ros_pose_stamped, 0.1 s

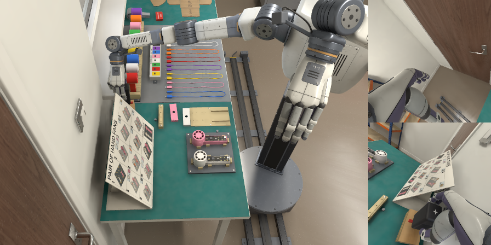R 271 -754 187, -2 9 -100, 93 36 1, 55, tips 14 12 124, 24 82 125, 6 82 125, -10 41 66, -21 39 59. L 597 -68 770, 0 0 -100, -100 0 0, 96, tips 15 12 123, 21 -106 124, 4 -106 125, -13 -107 122, -28 -104 102. Base. Camera 1110 -102 1342, -55 -23 -80, -41 91 2
right_pose: {position: {x: 0.2715, y: -0.7543, z: 0.1875}, orientation: {x: -0.566, y: -0.823, z: -0.031, w: 0.036}}
right_gripper: {position: 0.0546}
right_thumb: {thumb_x: 0.0144, thumb_y: 0.0122, thumb_z: 0.1239}
right_index: {index_x: 0.0243, index_y: 0.0816, index_z: 0.1250}
right_middle: {middle_x: 0.0063, middle_y: 0.0818, middle_z: 0.1254}
right_ring: {ring_x: -0.0101, ring_y: 0.0407, ring_z: 0.0660}
right_little: {little_x: -0.0211, little_y: 0.0389, little_z: 0.0590}
left_pose: {position: {x: 0.5973, y: -0.0682, z: 0.7699}, orientation: {x: -0.707, y: 0.707, z: 0.000, w: 0.000}}
left_gripper: {position: 0.0960}
left_thumb: {thumb_x: 0.0150, thumb_y: 0.0120, thumb_z: 0.1231}
left_index: {index_x: 0.0211, index_y: -0.1057, index_z: 0.1242}
left_middle: {middle_x: 0.0040, middle_y: -0.1062, middle_z: 0.1253}
left_ring: {ring_x: -0.0126, ring_y: -0.1069, ring_z: 0.1215}
left_little: {little_x: -0.0282, little_y: -0.1044, little_z: 0.1022}
base: {forward: 0.0000, left: 0.0000, turn_left: 0.000}

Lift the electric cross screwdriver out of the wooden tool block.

right_pose: {position: {x: 0.2717, y: -0.7542, z: 0.1875}, orientation: {x: -0.553, y: -0.832, z: -0.027, w: 0.027}}
right_gripper: {position: 0.0548}
right_thumb: {thumb_x: 0.0146, thumb_y: 0.0123, thumb_z: 0.1239}
right_index: {index_x: 0.0243, index_y: 0.0824, index_z: 0.1251}
right_middle: {middle_x: 0.0062, middle_y: 0.0814, middle_z: 0.1247}
right_ring: {ring_x: -0.0101, ring_y: 0.0407, ring_z: 0.0661}
right_little: {little_x: -0.0207, little_y: 0.0390, little_z: 0.0592}
left_pose: {position: {x: 0.5974, y: -0.0681, z: 0.7698}, orientation: {x: -0.707, y: 0.707, z: 0.000, w: 0.000}}
base: {forward: -0.0001, left: -0.0001, turn_left: 0.000}
